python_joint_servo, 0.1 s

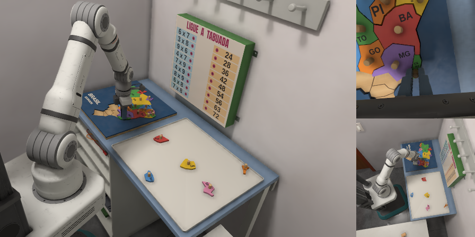R joints -18 35 112 0 33 48, 529 157 796, 0 0 -100, -50 -87 0, 10. Torso joints 430. Camera -298 -617 1580, 71 41 -57, 56 -82 10
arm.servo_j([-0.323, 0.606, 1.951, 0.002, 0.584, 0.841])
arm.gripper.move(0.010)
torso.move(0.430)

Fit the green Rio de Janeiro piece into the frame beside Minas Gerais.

arm.servo_j([-0.322, 0.608, 1.950, 0.002, 0.583, 0.841])
arm.gripper.move(0.020)
